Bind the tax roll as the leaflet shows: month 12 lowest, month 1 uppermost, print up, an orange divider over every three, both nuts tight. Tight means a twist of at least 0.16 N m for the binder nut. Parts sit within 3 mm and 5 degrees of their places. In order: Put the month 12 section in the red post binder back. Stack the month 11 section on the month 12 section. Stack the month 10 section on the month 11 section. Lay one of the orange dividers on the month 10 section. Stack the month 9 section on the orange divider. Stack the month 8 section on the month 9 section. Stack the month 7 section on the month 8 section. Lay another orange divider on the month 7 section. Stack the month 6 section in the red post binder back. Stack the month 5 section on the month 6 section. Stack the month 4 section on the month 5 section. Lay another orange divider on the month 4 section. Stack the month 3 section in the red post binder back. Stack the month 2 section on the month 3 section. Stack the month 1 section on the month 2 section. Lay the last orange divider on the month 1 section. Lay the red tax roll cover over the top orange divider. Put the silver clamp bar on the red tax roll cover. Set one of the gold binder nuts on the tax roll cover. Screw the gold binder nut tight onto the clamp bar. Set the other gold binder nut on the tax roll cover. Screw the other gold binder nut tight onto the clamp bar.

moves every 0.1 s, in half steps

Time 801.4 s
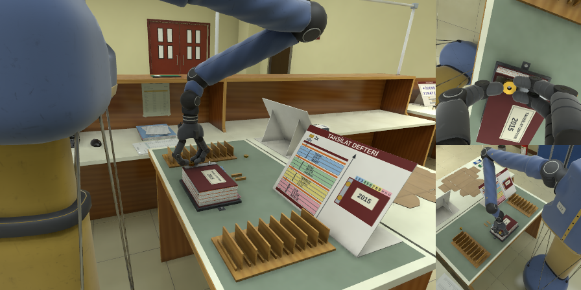C519 R475609506500600499582500557016t500479658i515517660m485519660e568472483

R497498499500524500500i500495500m500500499
R496498497500538500500t500501500i500500499m500498499
R496498497500562500500t500505498i500498498m500496498
R498498496500584500500t500508497i500496497m500493497e500496496
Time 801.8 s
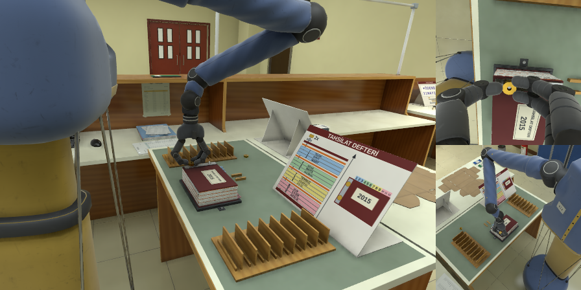C519 R475609506500600499595500531016t500479658i515515659m485519660e569473483

R498498496500594500500t500508496i500494497m500491496
R496498497500596500500t500507497
R496498495499598498500m500490496
R496498495499596498500i500493497
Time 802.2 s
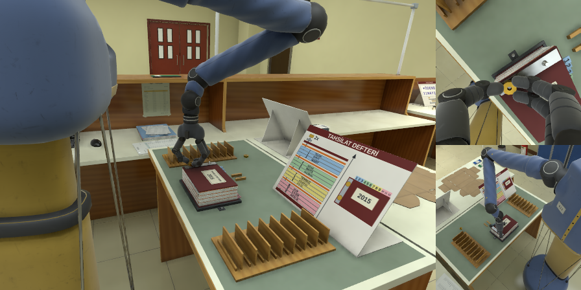C519 R476609507500600499593499463014t500480658i515515660m485519661e569473483

R496498495500598500500e502496495
R496498495502600499500
R496498495502600499500
R494498496500600500500
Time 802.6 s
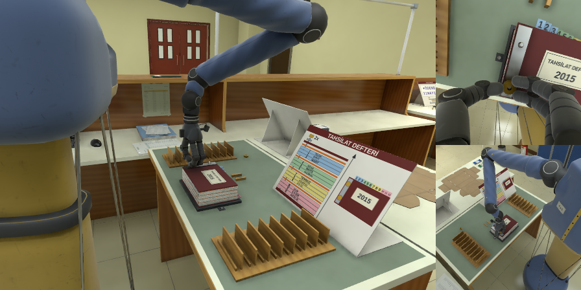C519 R476609507500600499546499411014t500480658i515515660m485519661e569473482

R494498496500600500500
R492498497499602498500e503498501
R492498497499602498500
R492498497500602500500
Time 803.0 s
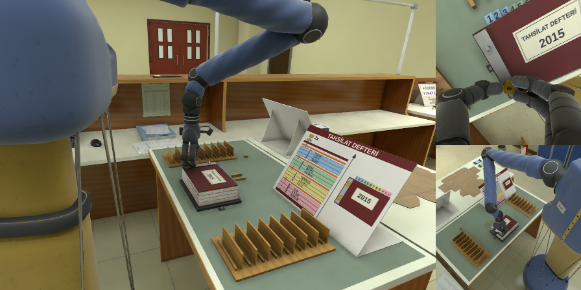C519 R477609506500600498475499403014t500480658i515515660m485519661e569473482

R492498497502602499500
R493498499500602500500
R491498500500600500500e500496500
R492498502500602500500
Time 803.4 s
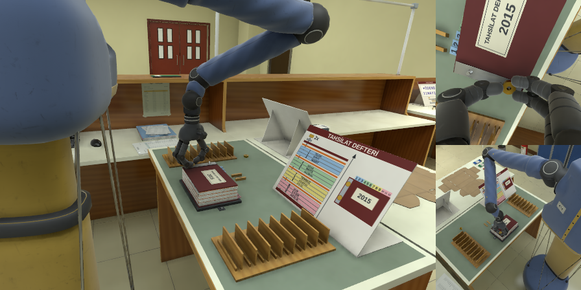C519 R477609506500600499416499445014t500479658i515514660m485518661e569473481

R492498502500602500500
R494498501500602500500
R495498503499602498500
R495498503499602498500
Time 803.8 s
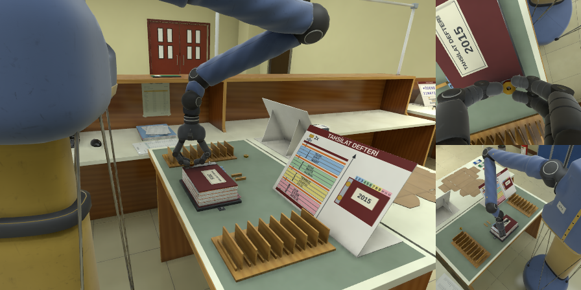C519 R476609506500600499401500515014t500479658i515514660m485518661e569474480

R495498503500602500500e503494496
R496498502502600499500
R496500502502598499500
R496500502500598500500
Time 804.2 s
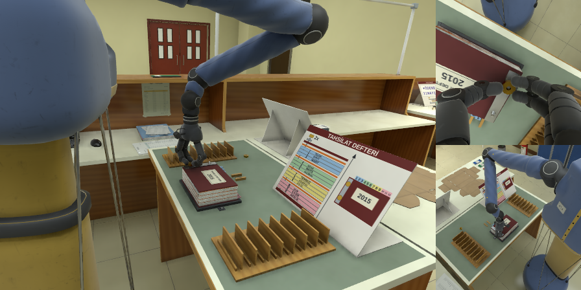C519 R476609506500600499436501577014t500479658i515514660m485518661e569474481

R498498501500596500500
R497498499500596500500
R497500499500596500500e504496494
R497500499500592500500
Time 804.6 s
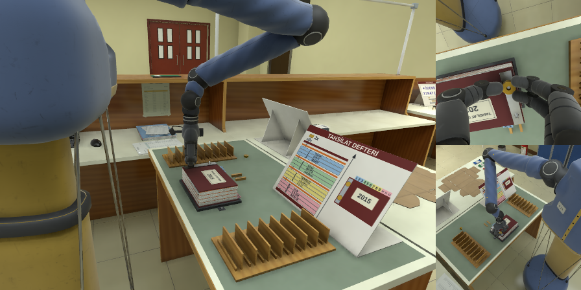C519 R476609506500600499501501600014t500479658i515514660m485518661e569475480

R497498499500558500500
R497498499500522500500
hold
hold
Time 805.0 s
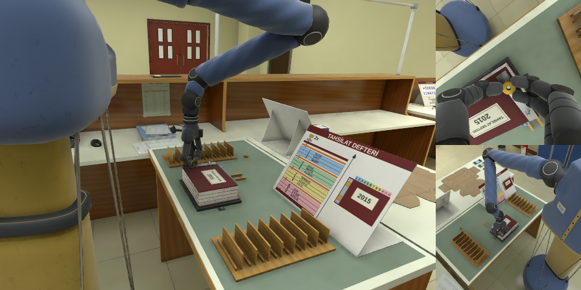C519 R476609506500600499527501596014t500479658i515514660m485518661e569475480

Rt500506498i500496498m500493496
R498498496500496500500t500502499i500499499m500498499
R498498496500494500500t500499500i500501500m500501500
R499498498500488500500t500498500i500502500m500502500
R499496498502476499500t500496500i500503500m500504500
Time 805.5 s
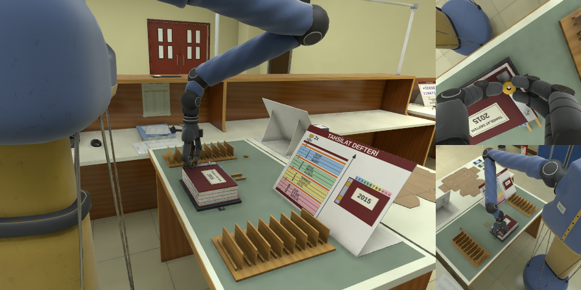C519 R476609506500600499522501598016t500478658i515515660m485519661e569475480

R499494498502462499500t500495500i500505500m500505500
R498494496500438500500t500496500i500508500
R497494499500416500500t500499500e505492496
R497496499500406500500m500501499
